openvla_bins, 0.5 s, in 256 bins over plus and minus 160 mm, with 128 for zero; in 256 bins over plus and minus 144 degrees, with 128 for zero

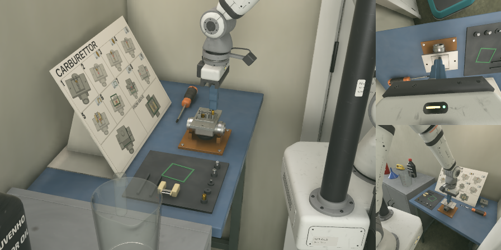R 68 -54 1301, -2 87 50, -31 47 -83, 0. Base. Camera 699, 2 -87 -49

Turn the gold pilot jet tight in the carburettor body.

124 128 127 129 79 100 0 128 128 128
